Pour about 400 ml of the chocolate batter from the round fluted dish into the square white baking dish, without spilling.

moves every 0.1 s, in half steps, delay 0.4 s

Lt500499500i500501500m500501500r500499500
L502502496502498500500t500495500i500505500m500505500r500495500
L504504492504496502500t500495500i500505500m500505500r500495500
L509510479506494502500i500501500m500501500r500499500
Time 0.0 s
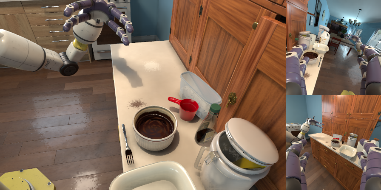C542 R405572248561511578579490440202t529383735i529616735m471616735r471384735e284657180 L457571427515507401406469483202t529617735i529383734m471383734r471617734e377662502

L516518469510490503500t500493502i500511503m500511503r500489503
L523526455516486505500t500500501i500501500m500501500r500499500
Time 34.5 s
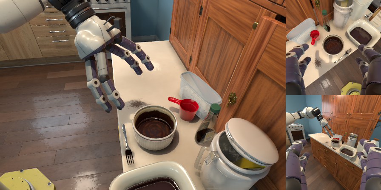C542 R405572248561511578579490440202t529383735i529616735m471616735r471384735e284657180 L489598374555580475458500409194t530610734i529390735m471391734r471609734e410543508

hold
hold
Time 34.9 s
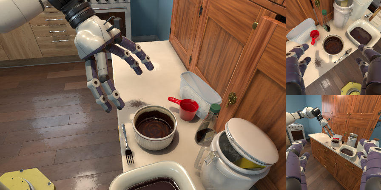C542 R405572248561511578579490440202t529383735i529616735m471616735r471384735e284657180 L489598374555580475458500409194t530610734i529390735m471391734r471609734e410543508

hold
hold
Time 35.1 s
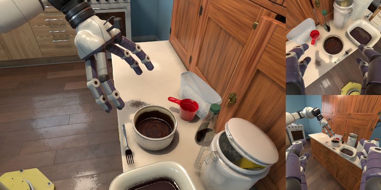C542 R405572248561511578579490440202t529383735i529616735m471616735r471384735e284657180 L489598374555580475458500409194t530610734i529390735m471391734r471609734e410543508

done
